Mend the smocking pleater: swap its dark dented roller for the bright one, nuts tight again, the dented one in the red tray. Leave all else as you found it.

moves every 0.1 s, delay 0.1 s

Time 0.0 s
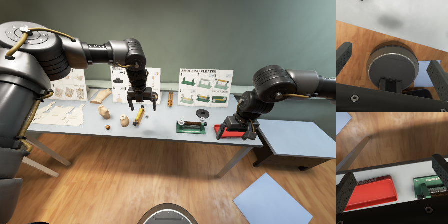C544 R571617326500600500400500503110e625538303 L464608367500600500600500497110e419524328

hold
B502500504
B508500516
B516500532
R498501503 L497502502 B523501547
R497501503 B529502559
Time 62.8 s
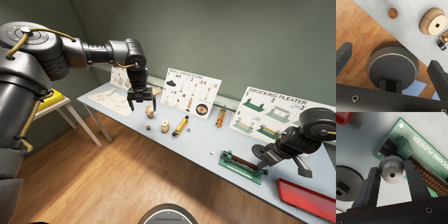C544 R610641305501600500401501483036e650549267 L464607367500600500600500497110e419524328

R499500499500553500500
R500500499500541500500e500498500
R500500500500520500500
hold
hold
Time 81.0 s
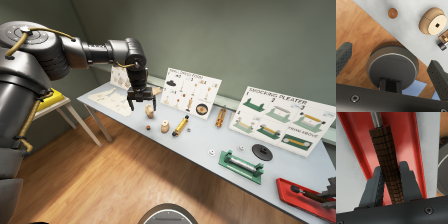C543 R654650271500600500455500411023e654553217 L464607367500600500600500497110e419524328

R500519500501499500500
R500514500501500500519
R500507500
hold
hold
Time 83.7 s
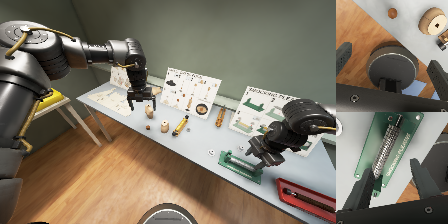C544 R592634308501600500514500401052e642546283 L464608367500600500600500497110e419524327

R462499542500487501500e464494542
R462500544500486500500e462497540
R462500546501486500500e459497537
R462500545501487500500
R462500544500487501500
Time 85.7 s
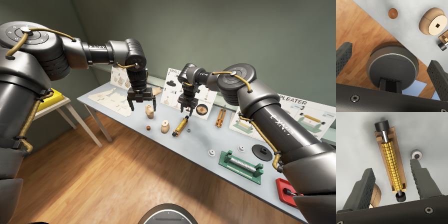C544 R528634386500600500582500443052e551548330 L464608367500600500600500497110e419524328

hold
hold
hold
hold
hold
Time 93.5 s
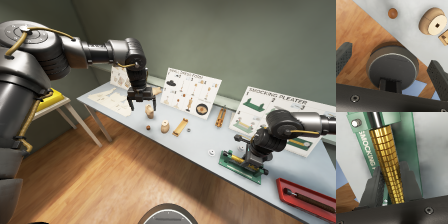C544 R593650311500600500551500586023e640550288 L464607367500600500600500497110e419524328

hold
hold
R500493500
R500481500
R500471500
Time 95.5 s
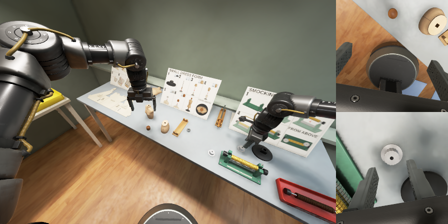C544 R609647336500600500562500579042e637548291 L464608367500600500600500497110e419524328

hold
R500510500
R499521500
R499526500
R500524500e498519503
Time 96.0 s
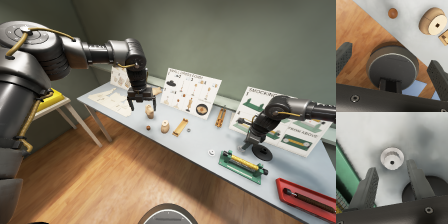C543 R609652336500600500562500579042e637551292 L464607367500600500600500497110e419524328

R500520499
R500515499
R500508500
hold
hold
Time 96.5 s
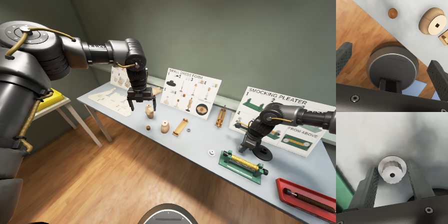C544 R609661336500600500562500579042e636557293 L464607367500600500600500497110e419524328

R499499500500500500460
R500500500500500500460
R500500500500500500460
R500500500500500500464
hold
hold
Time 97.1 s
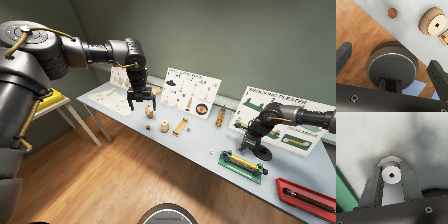C544 R609661336500600500562500579024e636557293 L464607367500600500600500497110e419524328

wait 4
R500488499500497500500
R500475499500493500500
R500464500500485500500
R499459500499478500500
R500457498499475500500
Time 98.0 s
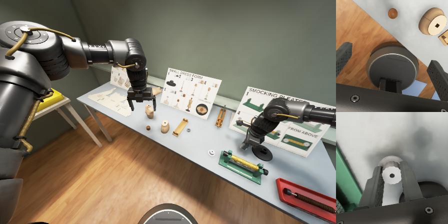C544 R608652336500600501552499585024e638553291 L464607367500600500600500497110e419524328

R500462494499476500500
R501472486500478500500
R502483477500480500500
R503492466500477500500e514494475
R503497457499474500500e517499470
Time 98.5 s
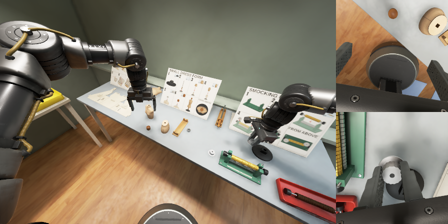C544 R609635330500600501513499599024e642544284 L464607367500600500600500497110e419524328

R502500456499474500500e517505469
R502500461500476500500e514506471
R502501467500480500500
R501502474499484500500
R501507483499487500500
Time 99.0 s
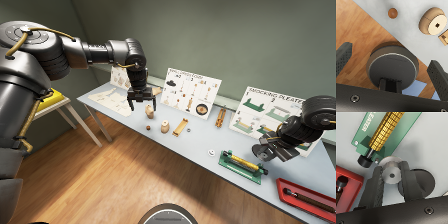C543 R610634310500600501468499595024e649545269 L464607367500600500600500497110e419524328

R501511492499490500500
R500508497500495500500
hold
hold
hold
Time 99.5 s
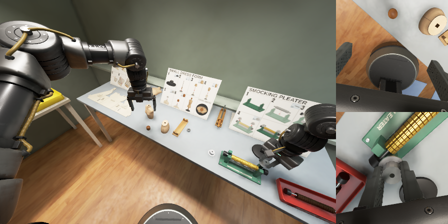C544 R610637305500600500455500589024e651548265 L464607367500600500600500497110e419524328

R500503500
R500507500
R500508500
R500507500
R499506499
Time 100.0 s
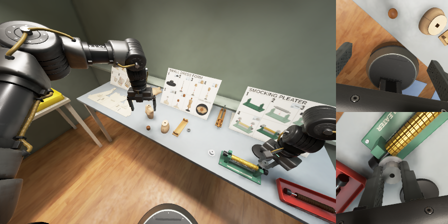C544 R610640305500600500455500589024e651549266 L464607367500600500600500497110e419524328

R499504499500504500500
R500501500500523500500
R500501500500544500500
R500501500500555500500e499498502
R500501499500557500500
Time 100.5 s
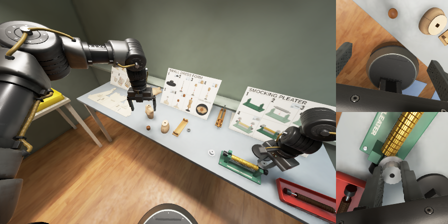C543 R610641305500600500486500599024e651550267 L464607367500600500600500497110e419524328

R500501499500558500500
R500501499500557500500
R500501499500557500500
R499501499500557501500e500499499
R499501499500558501500
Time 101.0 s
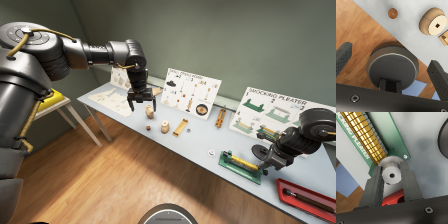C544 R610642305500600500578500563024e651551267 L464608367500600500600500497110e419524328

R499501499500558500500
R499501499500558501500
R499501499500557501500e500500499
R499501498500557500500
R499501499500557500500
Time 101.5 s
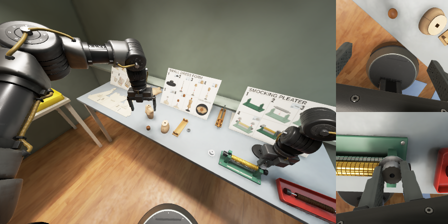C544 R610641305500600500589500454024e650550267 L464608367500600500600500497110e419524328

R498501499500558501500
R498501499500557501500e500501499
R498501499500557500500
R498501499500556500500
R498501499500557501500e500500499
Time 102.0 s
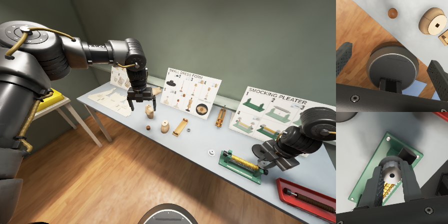C544 R610641305500600500514500401024e650550267 L464607367500600500600500497110e419524328

R498501499500557500500
R498501500500557500500
R498501500501557500500
R498501500501557500500e500500500
R498501500501557500500
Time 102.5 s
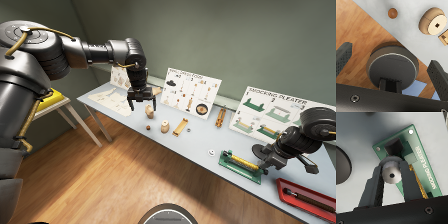C543 R610641305500600500416500446024e650550267 L464607367500600500600500497110e419524328

R499501500501557500500
R499501500501554500500e500499500
R499501500500534500500
R499501500500513500500
hold
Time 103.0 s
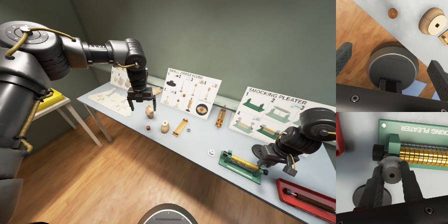C543 R610642305500600500403500524024e650550267 L464608367500600500600500497110e419524328

hold
R499501500500500500512
hold
hold
hold
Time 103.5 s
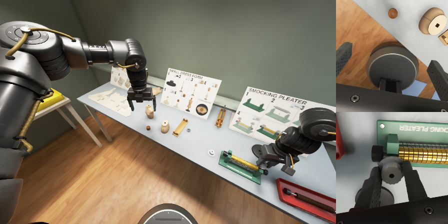C543 R610642305500600500403500526036e650550267 L464608367500600500600500497110e419524328

R500500500501496500500
R500500500501478500500
R500499500500458500500
R500499500500449500500
R500499500500447500500e500499499
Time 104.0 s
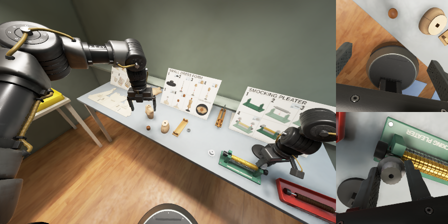C543 R610642305500600500401500485036e651551266 L464608367500600500600500497110e419524328

R500499500500447500500
R500499500500447500500
R500499500500447500500e500498500
R500500500500447500500
R500499500500447500500
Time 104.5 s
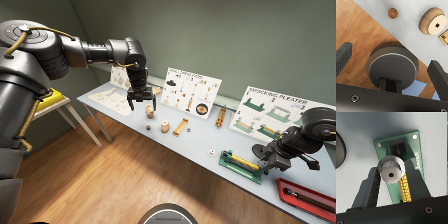C544 R610641305500600500457500410036e651550266 L464607367500600500600500497110e419523328

R500500500500447500500e500497501
R500500500500447500500
R500500500500447500500
R500500500501447500500
R500500500501447500500
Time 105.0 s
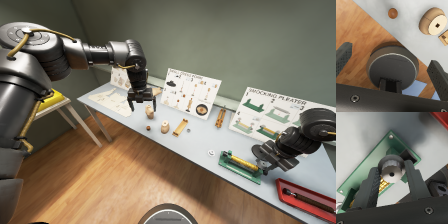C544 R610642305499600500551500414036e651550266 L464608367500600500600500497110e419524328

R500500499500446500500
R500499500500447500500e499498501
R500499500500447500500
R500500500500446500500
R500500500500446500500e500498501
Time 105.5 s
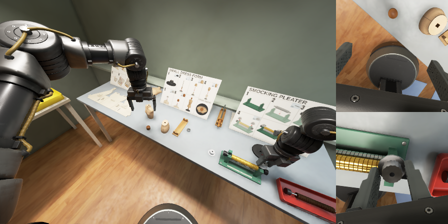C544 R610641305500600500600500495036e651549266 L464607367500600500600500497110e419524328

R500500500501447500500
R500500500501447500500
R500500499500447500500
R500499500500447500500e499497501
R500500500500447500500
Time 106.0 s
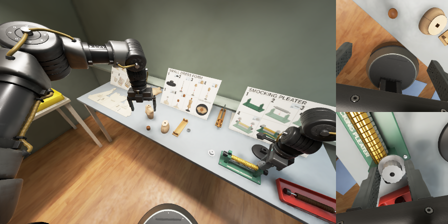C544 R610641305500600500559500580036e651550266 L464608367500600500600500497110e419524328

R499500500500447500500
R500500500500447500500
R500500500500447500500e499499501
R500500500500451500500
R500500500500469500500
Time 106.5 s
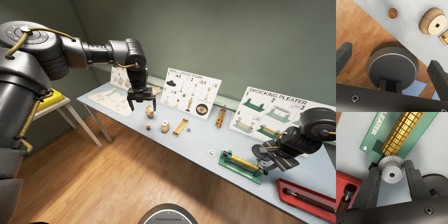C544 R610641305500600500467500594036e650549266 L464607367500600500600500497110e419524328

hold
hold
R500499500500500500464
hold
hold
hold
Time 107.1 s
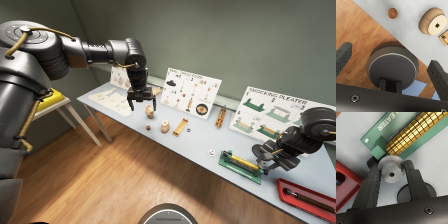C544 R610641305500600500450500586029e650549266 L464607367500600500600500497110e419524328

hold
hold
R500500500500504500500
R500500500500523500500
R500500500500544500500e499499501
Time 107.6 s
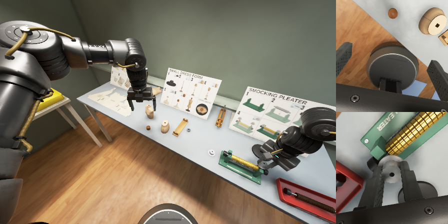C544 R610641305500600500455500589024e651549266 L464607367500600500600500497110e419524328

R500500500500555500500
R500500500500557500500
R500500500500557500500
R500500500500557500500e500499500
R500500500500557500500
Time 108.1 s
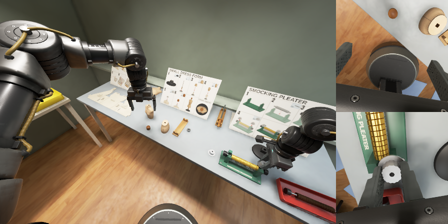C544 R610641305500600500551500586024e651550266 L464607367500600500600500497110e419523328

R500500500500557500500
R500500500500557500500e500500500
R500500500500557500500
R500500500500557500500
R500500500500557500500e500500500
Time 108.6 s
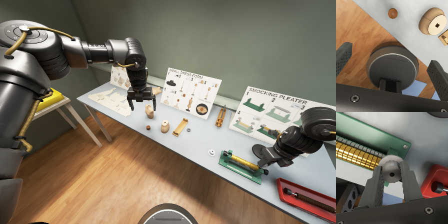C543 R610641305500600500600500499024e651549266 L464607367500600500600500497110e419523328

R500500500500557500500
R500500500500557500500
R500500500500557500500e500500500
R500500500500556500500
R500500500500556500500
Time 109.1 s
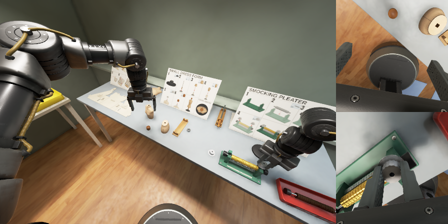C544 R610641305500600500549500413024e651550266 L464608367500600500600500497110e419524328

R500500500500557500500e500499500
R500500500500557500500
R500500500500557500500
R500500500500557500500
R500500500500557500500e500498500
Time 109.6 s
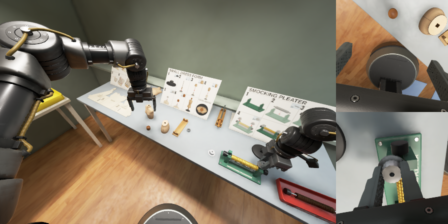C544 R610641305500600500449500414024e651551266 L464608367500600500600500497110e419524328

R500500500500556500500
R500500500500556500500
R500500500500557500500
R500500500500553500500e500500500
R500500500500533500500
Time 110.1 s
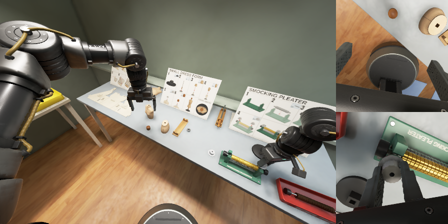C544 R610641305500600500400500500024e651551266 L464607367500600500600500497110e419524328

R500500500500512500500
hold
hold
R500500500500500500512
hold
hold
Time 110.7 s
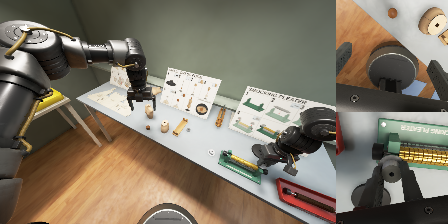C544 R610641305500600500402500520024e651550266 L464607367500600500600500497110e419524328

hold
R499500499500497500500
R499500499500478500500
R500500500500458500500
R500500500500449500500e500496501
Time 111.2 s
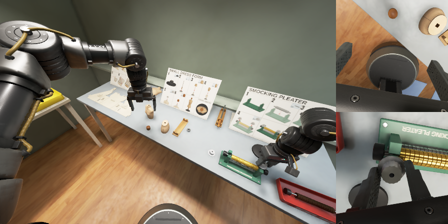C544 R610641305500600500400500507036e651551266 L464607367500600500600500497110e419524328

R500500500500448500500
R500499500501447500500
R500500499500446500500
R500500500500447500500
R500500501500447500500
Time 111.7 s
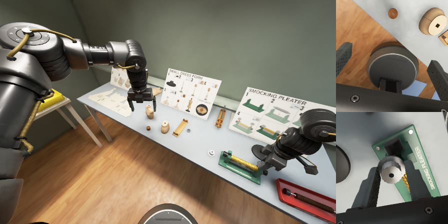C543 R610642305500600500445500416036e651551266 L464608367500600500600500497110e419524328

R500500500500447500500e499498501
R500499500501447500500
R500499500501447500500
R500499500500447500500e500497501
R500500499500446500500
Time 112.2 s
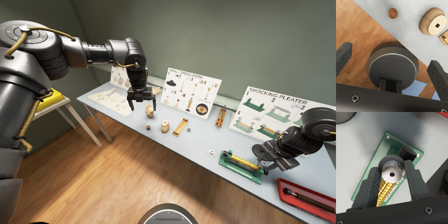C544 R610641305500600500529500404036e651550266 L464607367500600500600500497110e419523328

R499500500500446500500
R500501500500447500500
R500500500500447500500
R500500499500447500500e500498500
R500499500501447500500
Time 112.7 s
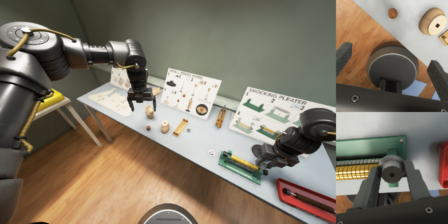C544 R610642305500600499596500472036e651551266 L464608367500600500600500497110e419524328

R500499500500447500500
R500500499500447500500e499498501
R500500500500447500500
R500500500500446500500
R500500500500446500500
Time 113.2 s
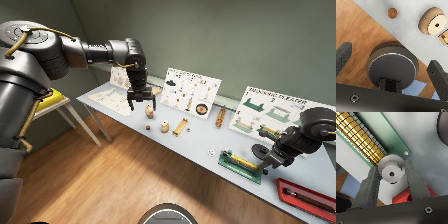C544 R610641305500600500570500571036e650550267 L464608367500600500600500497110e419524328

R500500500500447500500
R500500500500447500500e500498500
R500500500500447500500
R499499500500447500500
R499499500500450500500
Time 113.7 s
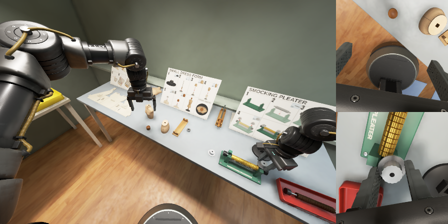C544 R610641305500600500489500599036e650549267 L464607367500600500600500497110e419524328

R500500500500469500500e500498500
hold
hold
R500500499500500500464
hold
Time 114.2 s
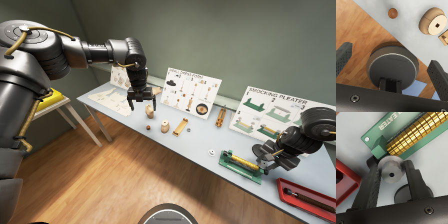C544 R610641305500600500445500584036e650549267 L464607367500600500600500497110e419523328

hold
hold
R500500500500504500500
R500500500500522500500
R500500500500542500500
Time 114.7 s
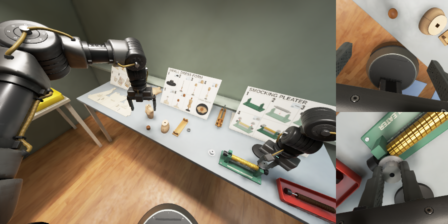C544 R610641305500600500450500587024e650549267 L464607367500600500600500497110e419523328

R500500500500551500500e500498501
R500500500500554500500
R500500500500554500500
R500500500500554500500
R500500499500553500500
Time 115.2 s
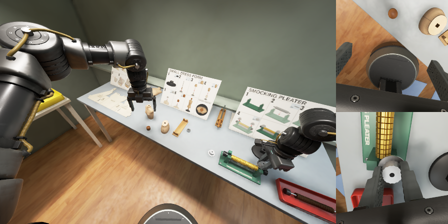C543 R610642305500600500532500595024e650550267 L464608367500600500600500497110e419524328

R500500499500554500500e500498500
R500500499500554500500
R500500499500554500500
R500500499500554500500
R500500499500553500500
